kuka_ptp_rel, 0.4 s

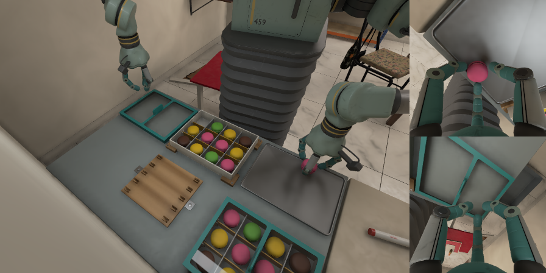R joints 107 83 -116 133 -125 98 -57, 318 -386 119, 0 0 -100, -23 -97 0, 21, tips 0 -19 147, 16 9 146, -16 9 147. L joints 74 52 -96 128 -140 98 32, 365 220 30, 0 0 -100, 96 -29 0, 48, tips 0 32 146, 27 -16 147, -28 -16 147. Torso joints 464. Base. Camera 801 77 553, -60 -28 -75, -40 92 -2

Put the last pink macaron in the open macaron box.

R: GRIP(21.5)
L: GRIP(23.5)
L: SET_thumb({thumb_x 0.0, thumb_y -4.9, thumb_z 0.0})
L: SET_index({index_x -4.5, index_y 2.3, index_z 0.0})
L: SET_middle({middle_x 5.4, middle_y 3.9, middle_z 0.1})
